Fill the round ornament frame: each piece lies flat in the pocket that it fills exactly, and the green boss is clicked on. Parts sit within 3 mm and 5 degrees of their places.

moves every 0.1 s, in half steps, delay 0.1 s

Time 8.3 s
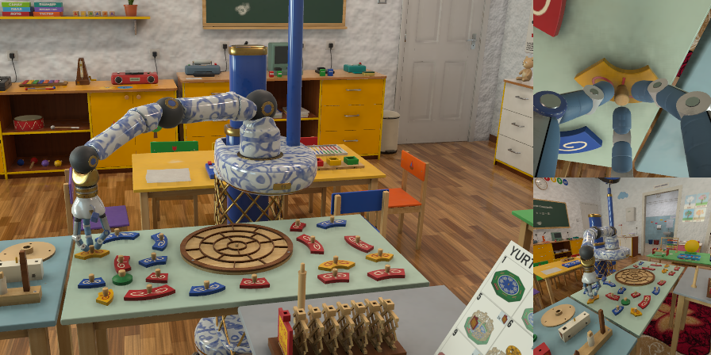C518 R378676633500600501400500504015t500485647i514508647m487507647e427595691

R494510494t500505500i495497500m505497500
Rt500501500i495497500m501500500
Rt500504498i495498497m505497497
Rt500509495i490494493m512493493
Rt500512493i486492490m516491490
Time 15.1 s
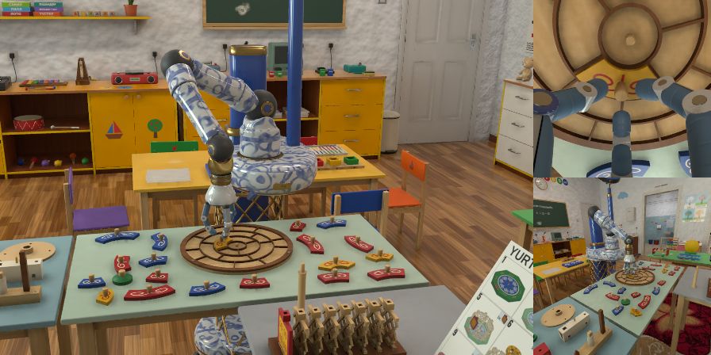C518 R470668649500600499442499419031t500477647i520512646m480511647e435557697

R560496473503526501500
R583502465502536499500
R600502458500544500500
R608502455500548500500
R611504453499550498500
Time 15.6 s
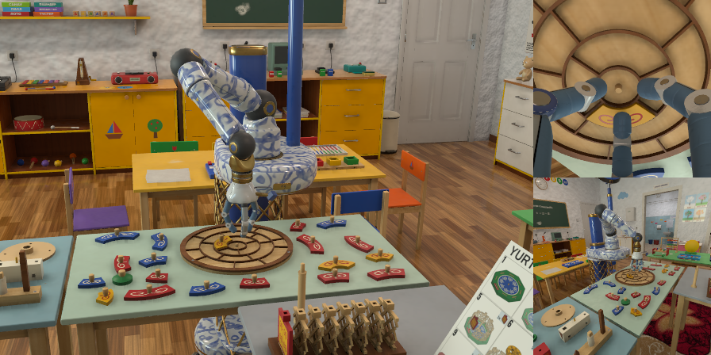C518 R494666640499600501417500444032t500476647i521512646m479512647e449558681

R610504454499548498500
R610502454499548498500
R610502454498548501500
R611502453498548501500
R611504453497550499500
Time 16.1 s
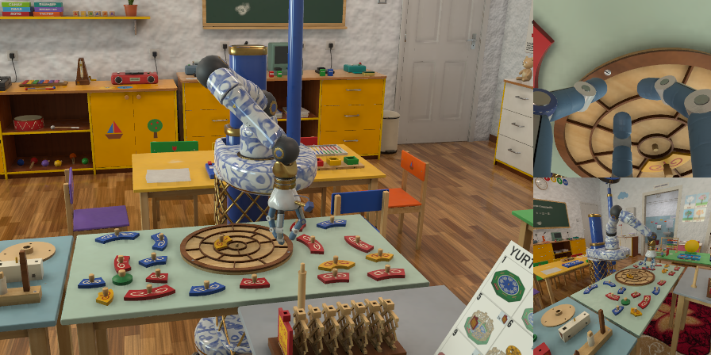C518 R520667630499600501402499482032t500476647i521512646m479512647e471562665

R610504454497548499500
R600508458499544498500
R587512463499536498500
R562512472497526499500
R539512480497516499500
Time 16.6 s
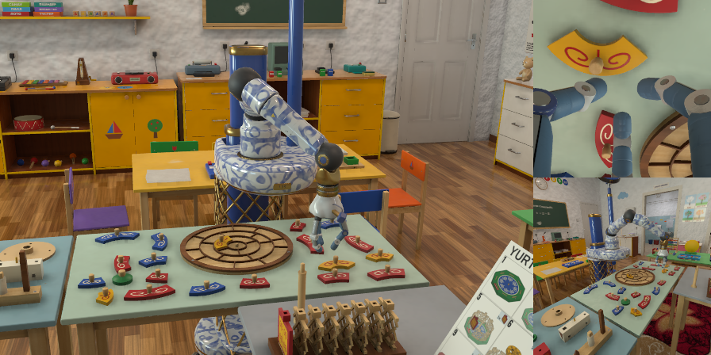C518 R546668621500600501402499521032t500476647i521512646m479512647e492570658

R518508487
hold
hold
R503502494500500500500
hold
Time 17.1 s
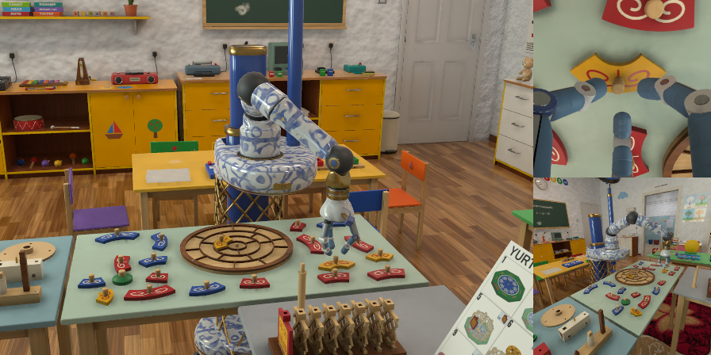C518 R549669620500600500404500526032t500476647i521512646m479512647e493571658

hold
R502502495
hold
R504506495t500505500i496498500m504497500
R506516499500502500500
R506524499t500505500i496497500m505497500
R505528497t500505500i496497500m505497500
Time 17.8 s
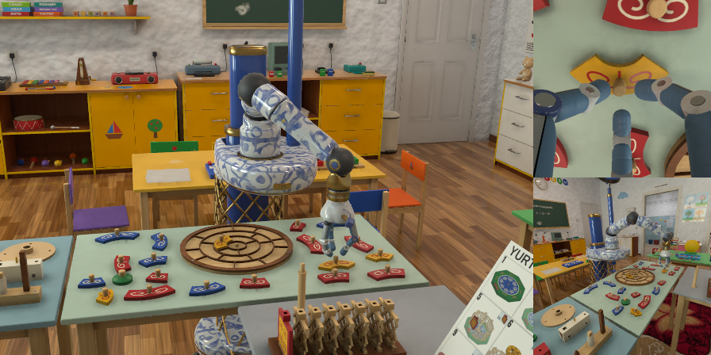C518 R550672620500600500404500527023t500481647i517510646m483510647e494572657

R504528495t500505500i496497500m505498500
R504522495t500505500i496498500m505497500
R502516495t500505500i496498500m505497500
R502510495t500505500i496498500m505497500
R502506495t500501500i498499500m501500500
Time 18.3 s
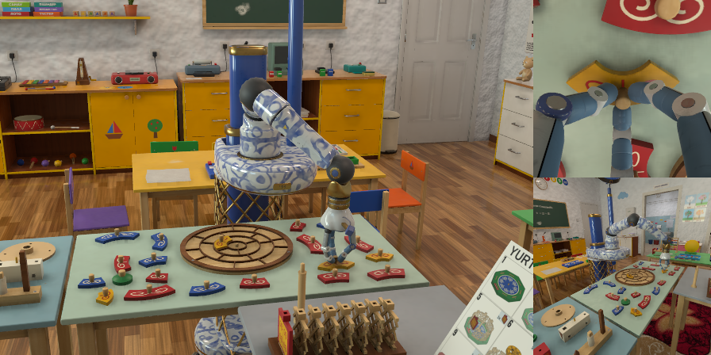C518 R550676620500600500404500527011t500487647i513507647m489506648e495575656

Rt500505497i494496496m507496495
Rt500509494i487493492m513492491
R503504494t500513492i483490489m517490488
Rt500512493i484491490m516491490
R503496494t500512494
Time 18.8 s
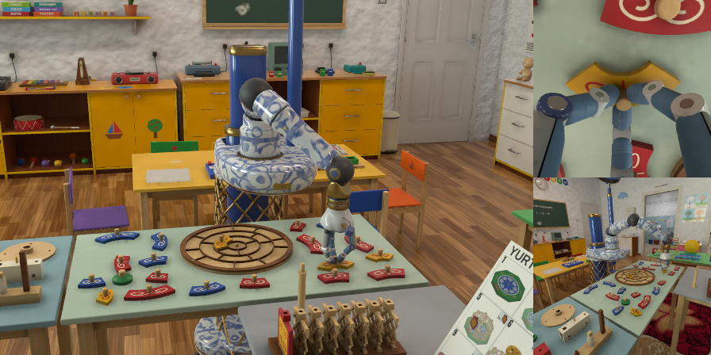C518 R550677620500600500404500527008t500489646i512507646m490505646e495575656

R503484494
R500468496500494500500
R495454498500484500500
R485452502500466500500
R473460506500444500500
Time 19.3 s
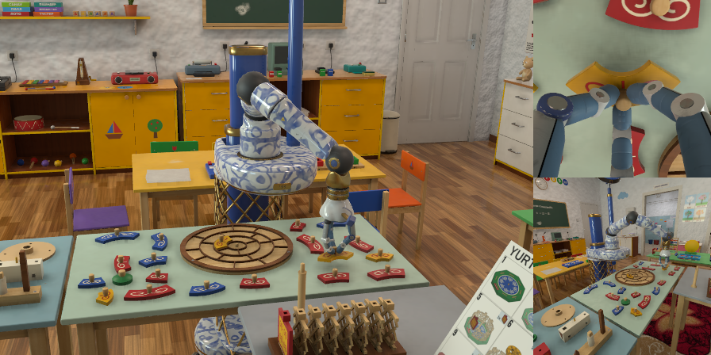C518 R547666621500600499400500509008t500489646i512507646m490505646e491569658

R464474509502424499500
R456490511502410499500
R452500513500404500500
R451504514500400500500
R452502513502400499500
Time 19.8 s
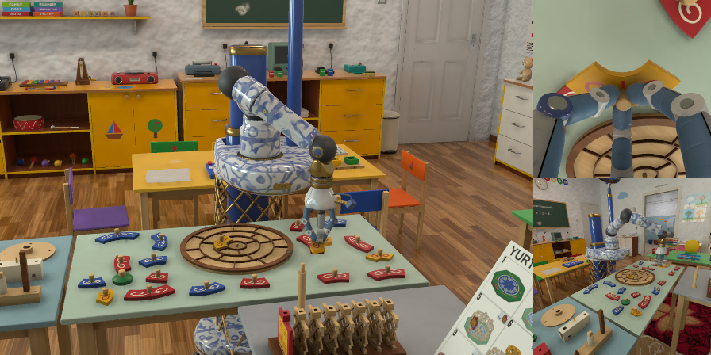C518 R534663626500600499429500430008t500489646i512507646m490505646e477567662

R452502513502400499500
R451504514501400502500
R451504514501400502500
R452502513502400499500
R451502514502400499500
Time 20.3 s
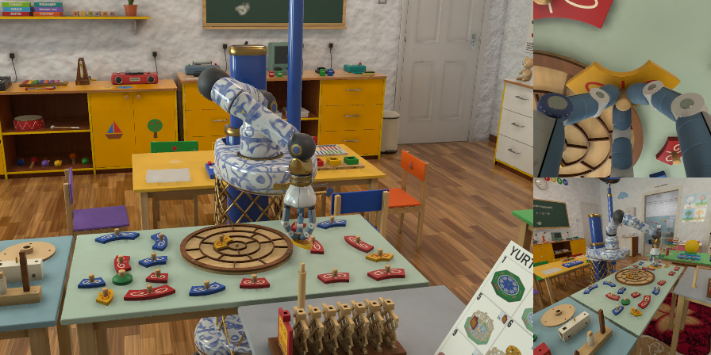C518 R522663630500600500504500400008t500489646i512507646m490505646e462569666

R451502514500400500500
R452504516500398500500
R452502513500398500500e433494549
R451502514500400500500
R451502514500400500500
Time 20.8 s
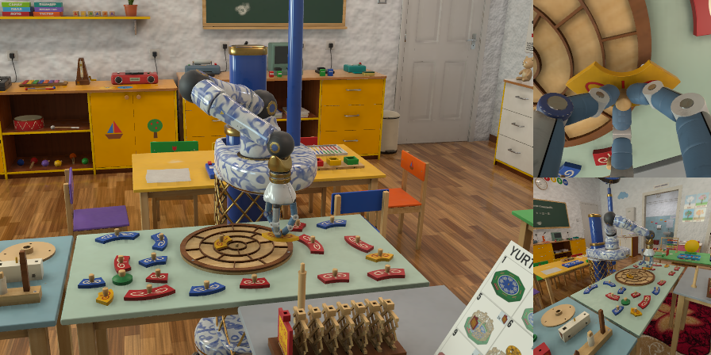C518 R508663635500600499583499444008t500489646i512507646m490505646e448572674

R451502514501400502500e453466556
R451502514500400500500e455462559
R453504515497400495500e442480569
R454504512492408491500e433488581
R460506511490424487500e441478583
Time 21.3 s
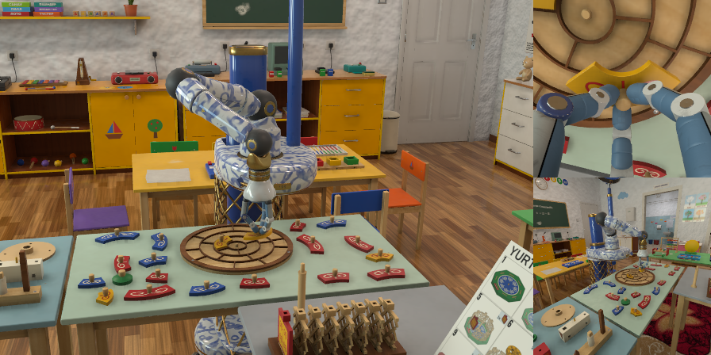C518 R494664641506600497592496538008t500489646i512507646m490505646e436572685

R472514507488446484500e451474580
R483526503487468482500i484490490m516492491e458478572
R493530499490484483500e468484557
R496528497495494487500e475486546
R498520497498500492500e481484540
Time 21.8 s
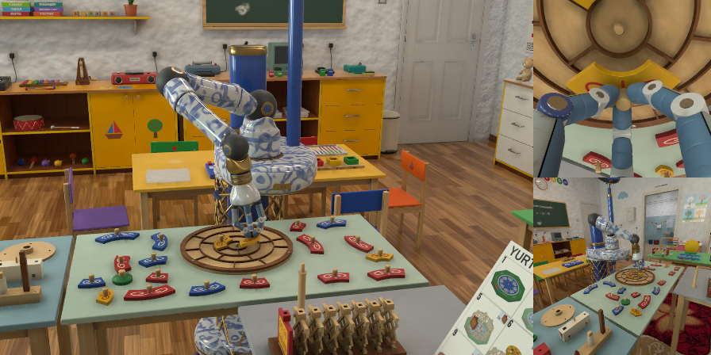C518 R491669642520598492580489558008t500489646i512506646m490506646e430572694

Re486480536
hold
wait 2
R499508494
R498512492500502500500
R499514494
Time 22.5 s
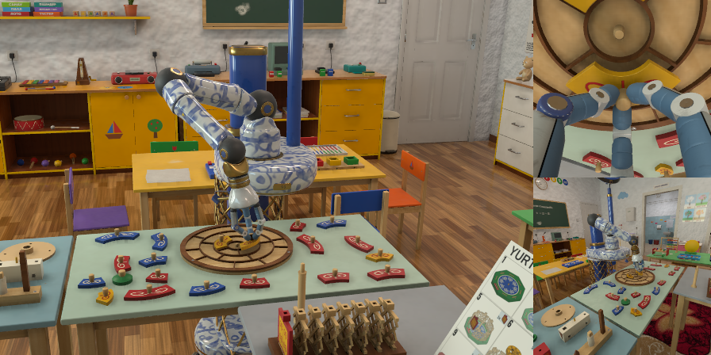C518 R491671642521597491581488558008t500489646i512506646m490506646e429573694

R500514496
R498512497
R497508495501500502500
R498506497504500507500
R500508496507500517500
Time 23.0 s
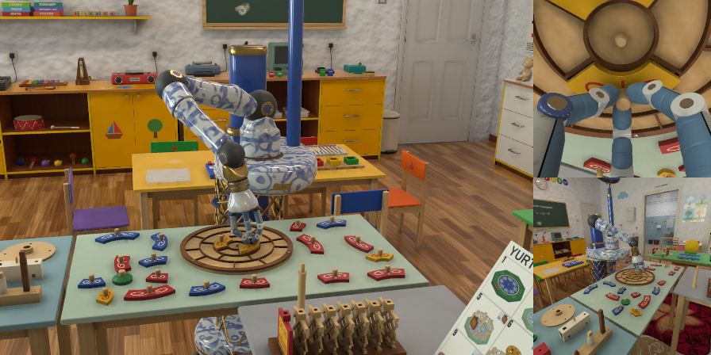C518 R490673641520598492581488557008t500489646i512506646m490506646e430574692

R506512494511500528500
R511514491514500533500
R507512492510500522500
hold
hold
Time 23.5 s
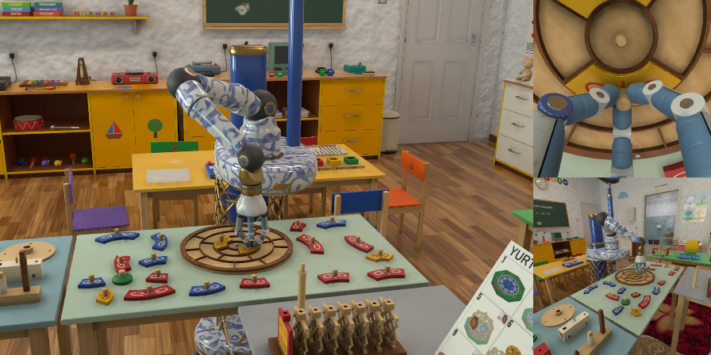C518 R492675641500600500582500557008t500489646i512507646m490506646e441571681

R500504496t500508496i487493493m512494493
Rt500503499i496497498m504498498
R500504496500500500500t500499500i501500500m499500500
Rt500499500i501500500m499500500
Rt500498500i501500500m499501500
Rt500498500i502501500m498501500
Rt500496500i503502500m497502500
Ri503501499
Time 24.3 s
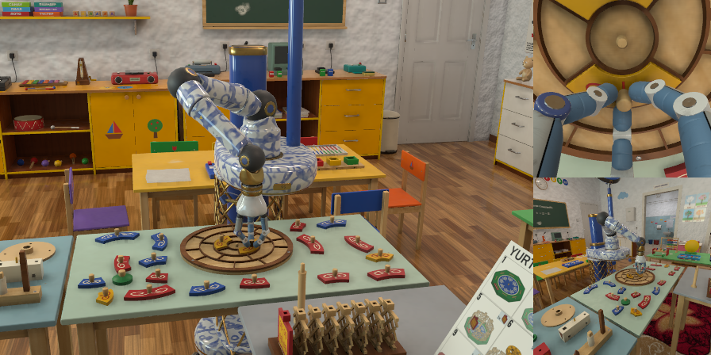C518 R491675641500600501582500557014t500486646i514508647m487507647e441571681

R501496497t500497500i503502500m496502500
R501482497t500493500i506503500m493504500
R503468496500502500500t500493500i504503500
R508464493500508500500i503502500
R517470493500522500500
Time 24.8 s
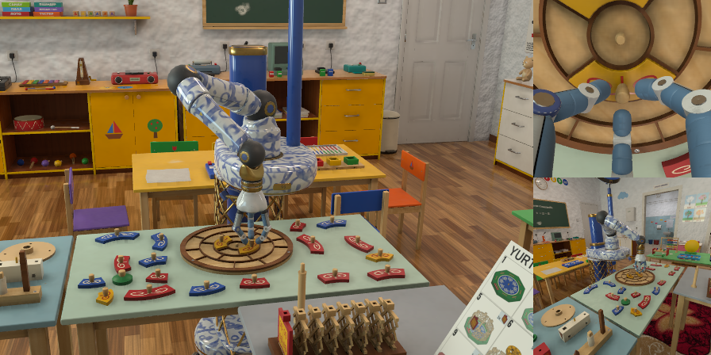C518 R492670641500600500583500556030t500477646i520512646m480511647e441567682

R535486492500542500500
R554498490500562500500
R572504489500582500500
R583502488500598500500
R587502488500602500500
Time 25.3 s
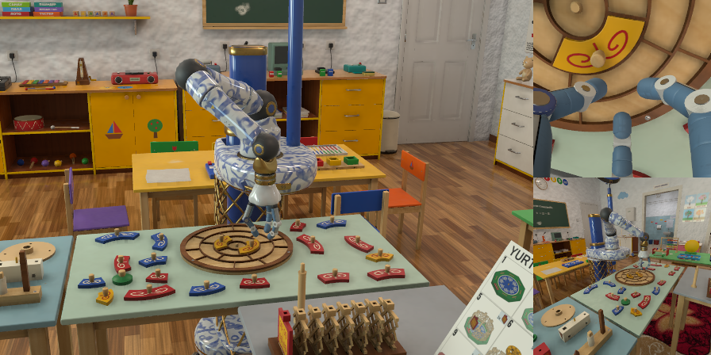C518 R505667640500600500600500504032t500476646i521512646m479512647e453563675

R589502487499604498500
R587502488499604498500
R589502487500604500500
R587502488500602500500
R589502487499604498500e558478493
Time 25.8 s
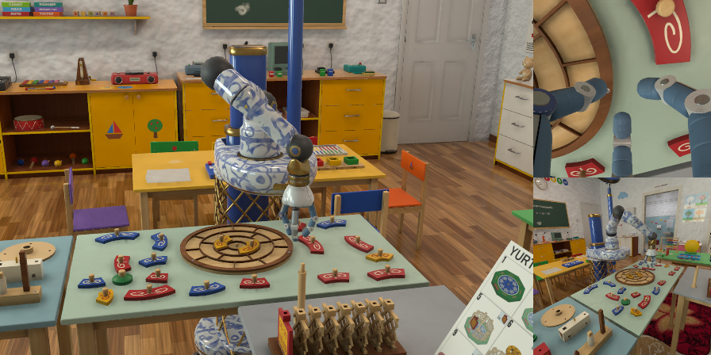C518 R531667638499600500553500415032t500476646i521512646m479512647e474561665

R589502487499604498500e542496490
R589502487500602500500e546494492
R589502487500602500500e549494493
R592500488497604499500e554490497
R589502487497604499500e551496497
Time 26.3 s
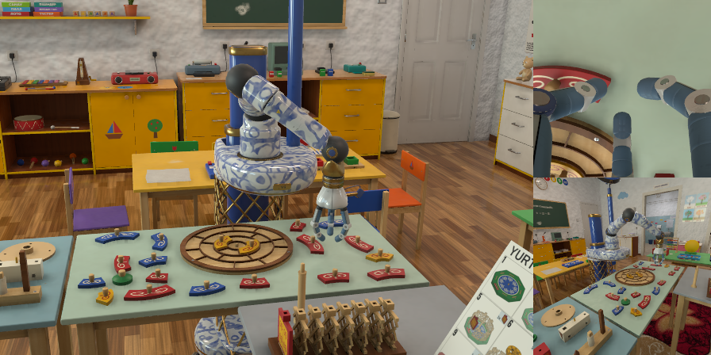C518 R552667636500600501469500405032t500476646i521512646m479512647e491568659

R589502487499604498500e556492501
R592504488499604498500e547516494
R589506491500598500500e519576480
R574508488499582498500e499610478
R539506487496548497500e489572488
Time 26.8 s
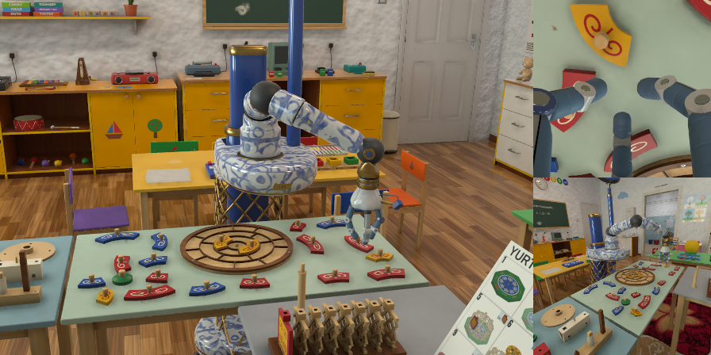C518 R577667634500600501403500474032t500476646i521512646m479512647e503588654

R514502492497516499500
hold
hold
hold
hold
hold
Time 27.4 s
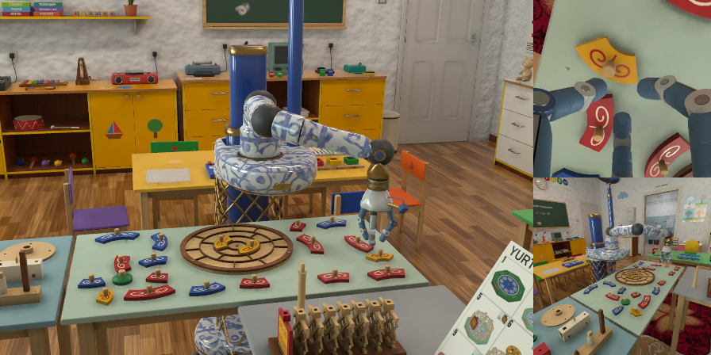C518 R578667633500600500402500481032t500476646i521512646m479512647e503592654

hold
hold
R505504497499504498500
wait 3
R504502495502504499500
hold
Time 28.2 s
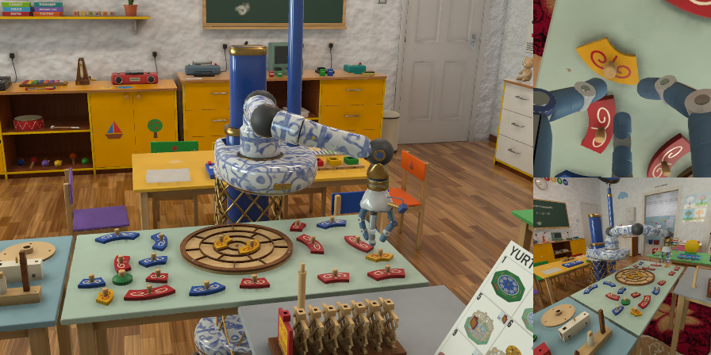C518 R578668634501600499401501483032t500476646i521512646m479512647e503592654

R504504495500502500500
hold
R503502496
hold
hold
R504504495500504500500
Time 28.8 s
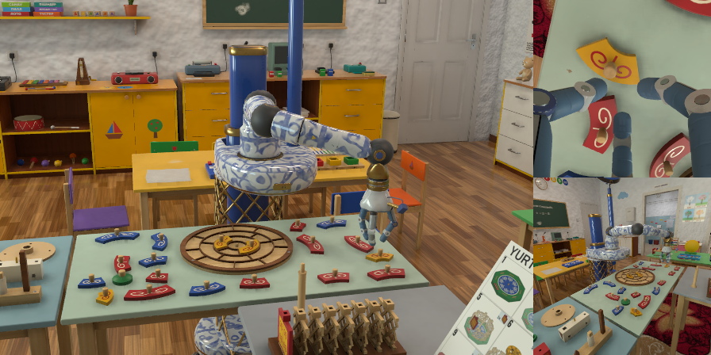C518 R578667634501600499401501485032t500476646i521512646m479512647e503592654

hold
hold
hold
R505502497502504499500
hold
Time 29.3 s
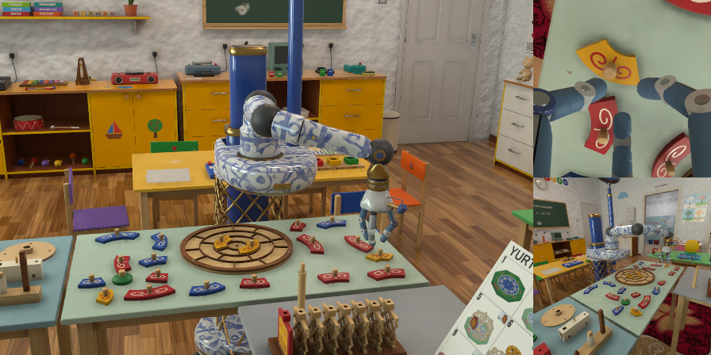C518 R579668634501600500401501488032t500476646i521512646m479512647e503592654

hold
hold
R504504495500504500500
hold
hold
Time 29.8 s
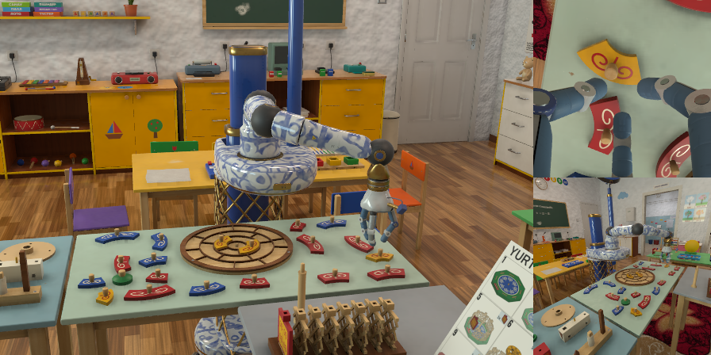C518 R579668634501600500401501490032t500476646i521512646m479512647e503592654

hold
R504502495499502498500
hold
hold
hold
R497492504500498500500e480460502
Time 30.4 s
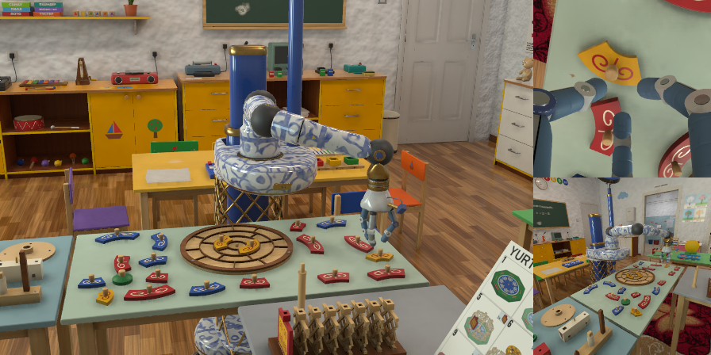C518 R579668634502600499400502491032t500476646i521512646m479512647e503592654

R492480511500494500500e473436506
R481462524501488502500e467412511
R471446539501482502500e459390521
R463432553503476501500e449384528
R455428562503472501500
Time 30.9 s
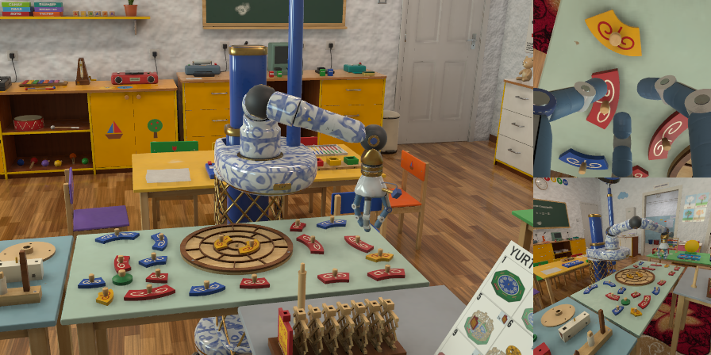C518 R572653644502600499403502475032t500476646i521512646m479512647e496574656

R452424566503470501500
R451420569504470503500
R453418568502470503500
R452422566502470503500e434434546
R453422568504468503500e433442549
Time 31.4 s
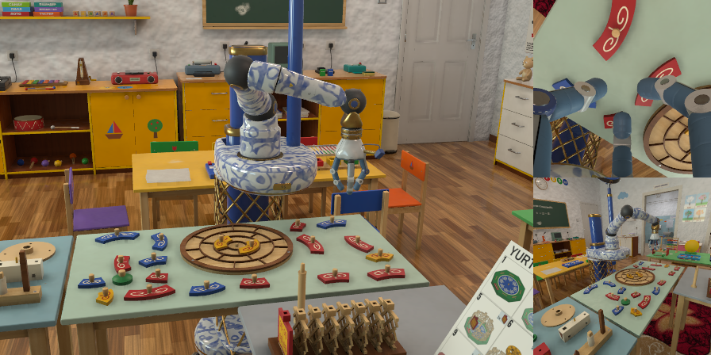C518 R558631663501600499414500449032t500476646i521512646m479512647e481558665

R454424565504470503500e437446551
R461432557502474503500e446456547
R468440545501478502500e455464542
R478454531503484501500e465470536
R487468519503490501500e476476527
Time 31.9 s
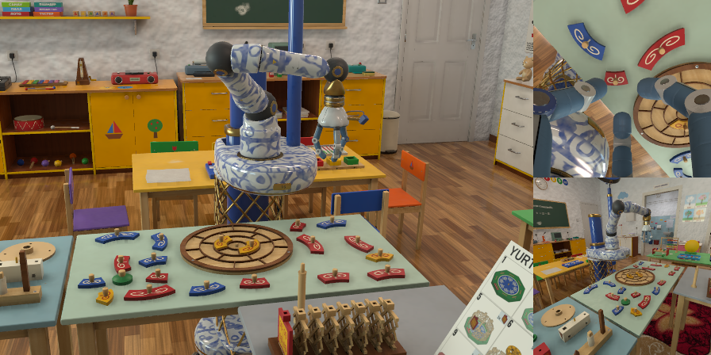C518 R549616676501600499425500434032t500476646i521512646m479512647e469551673

R497484506
hold
hold
hold
hold
hold
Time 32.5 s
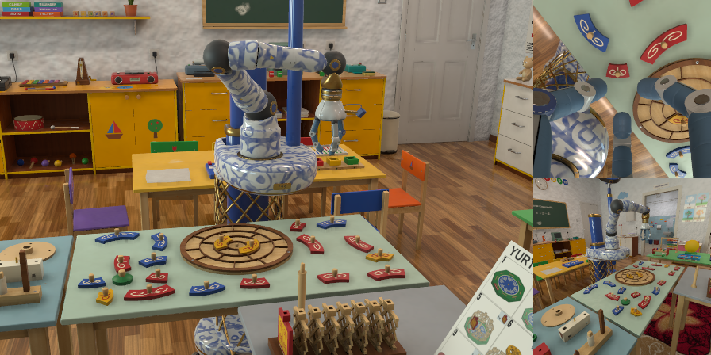C518 R549614677500600500426500433032t500476646i521512646m479512647e468550674

R503502498
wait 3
R503498496
R502492495499502498500
R499482489498506497500e481468536
R498468485494510494500e475454553
R496452481491512491500e472442569
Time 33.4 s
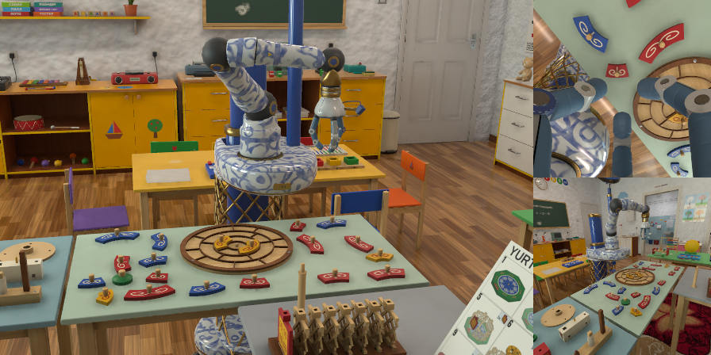C518 R548609676502600497423500436032t500476646i521512646m479512647e467546678

R495440480488514491500e469432584
R498432480485516490500e473426600
R502428483481518490500e482424615
R508428486479518491500e495424626
R516432488480518493500e513426633
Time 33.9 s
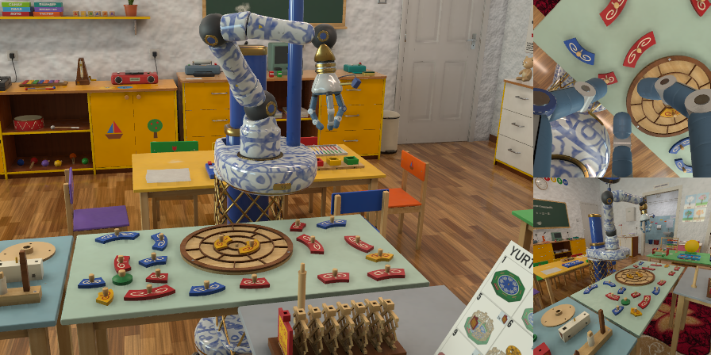C518 R547590671510598481414498448032t500476646i521512646m479512647e465528701

R529444491482518496500e535434632
R542462493484516500500e556444624
R551484489486514503500e574456607
R559508483491512508500e586470580
R565536473496512509500e593486551
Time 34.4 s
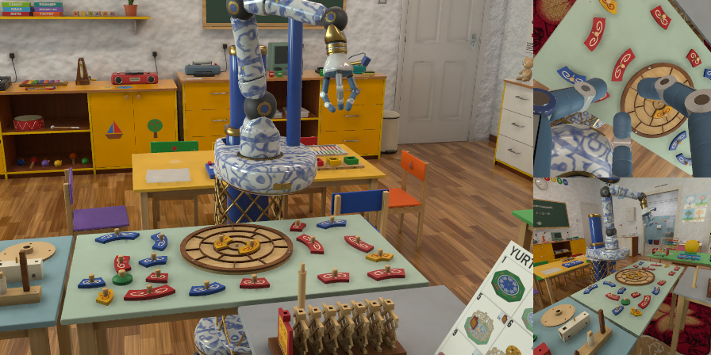C518 R558581669505593465408491462032t500476646i521512646m479512647e489513730

R565562464500512509500e593498523
R558586456507512508500e588506497
R548604450512512505500e580512476
R539620446516514505500e571520458
R526626449519516501500e554526449
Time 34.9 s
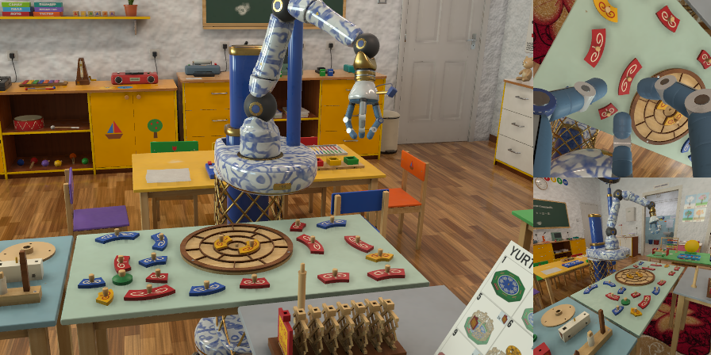C518 R572605659495596472405486471032t500476646i521512646m479512647e523518723

R515628450521516497500e539528443
R508620457520516495500e524526445
R500612463519516494500e510524448
R497596470518516492500e497518458
R494580478516514491500e491512468
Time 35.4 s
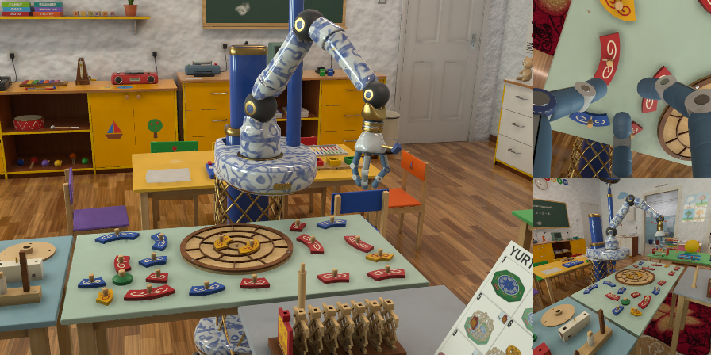C518 R574639649496600494401496485032t500476646i521512646m479512647e535531700

R495566482512512493500e487504482
R497548486508508493500e486496496
R499528489504506495500e485484511
hold
hold
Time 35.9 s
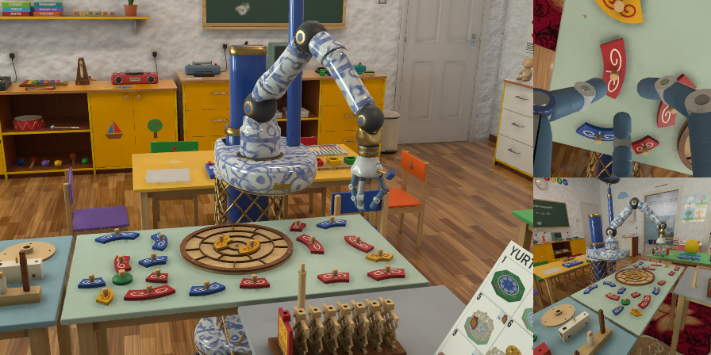C518 R573647647500600500400500491032t500476646i521512646m479512647e535537692

R501502497
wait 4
R502504495
hold
hold
hold
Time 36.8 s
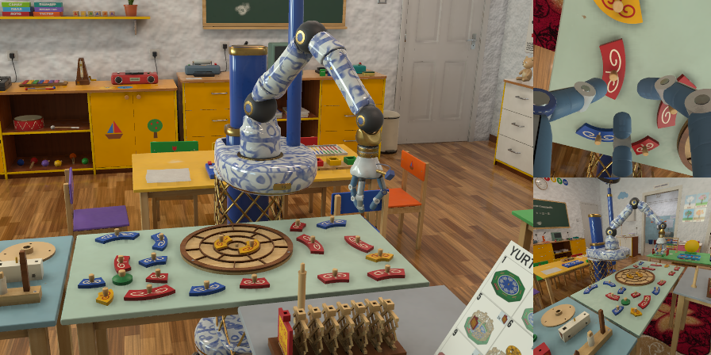C518 R573648647500600500400500491032t500476646i521512646m479512647e535537692

R507508492500502500500
R512516484501506502500
R519526473501514502500
R529536461500520500500
R536544454500524500500
R537548452500526500500
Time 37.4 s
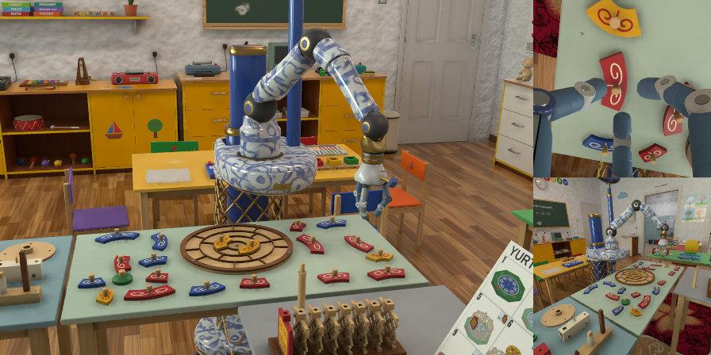C518 R577654641500600501400500503032t500476646i521512646m479512647e541546686

R531550457499524498500
R525548467499518498500
R516544480498510501500
R509540488
R505530493
